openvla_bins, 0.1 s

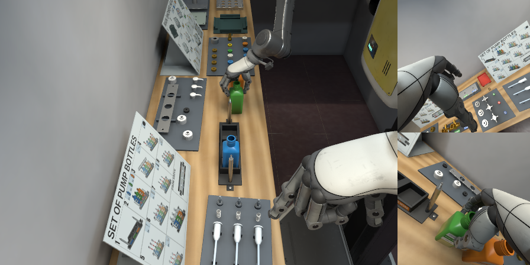R 149 -164 1310, 4 71 70, -100 4 1, 49, tips 13 17 134, 26 82 135, 7 82 135, -11 44 69. L 160 101 417, 4 71 70, 100 0 -6, 74, tips 9 10 133, 16 -112 134, 6 -47 80, -11 -44 72. Base. Camera 1760, -4 -71 -70

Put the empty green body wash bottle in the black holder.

127 122 121 128 128 128 82 128 128 128 128 127 128 128 127 128 128 128 127 128 128 128 128 128 128 181 128 128 128 128 128 128 128 128 128 128 128 128 128 128 128
